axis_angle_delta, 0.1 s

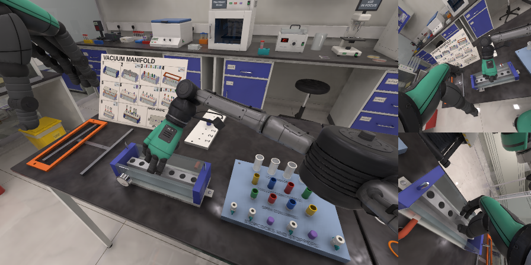R 482 150 889, 12 37 -92, -96 28 -2, 21, tips 15 28 125, 24 65 126, 6 64 125, -10 41 66, -21 39 59. L 369 211 1158, 1 0 -100, -100 0 -1, 96, tips 15 12 123, 21 -106 124, 4 -106 125, -13 -107 122, -28 -104 102. Base. Head 5 27. Camera 173 8 1256, 79 7 -62, 8 -100 -1

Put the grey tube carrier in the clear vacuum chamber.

right position: -0.3 -0.7 1.9; rotation: -0.28 -0.52 0.81 0.2; gripper: 2.4; thumb: 0.0 0.0 0.0; index: 0.0 0.0 0.0; middle: 0.0 0.5 0.1; ring: 0.0 0.0 0.0; little: 0.1 0.0 0.1
left position: 0.0 0.0 0.0
base: 0.0 0.0 0.0
